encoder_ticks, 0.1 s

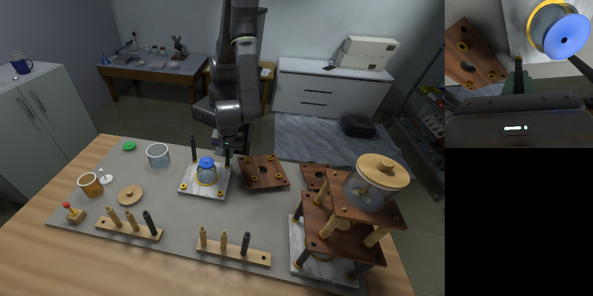R joints -45 42 102 7 49 17, 352 225 104, -22 -9 -97, 38 -92 0, 16. Torso joints 473. Base. Camera 837 521 655, -62 -41 -67, -57 82 2
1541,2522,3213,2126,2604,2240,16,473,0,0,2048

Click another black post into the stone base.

1541,2522,3212,2126,2605,2240,34,473,0,0,2048
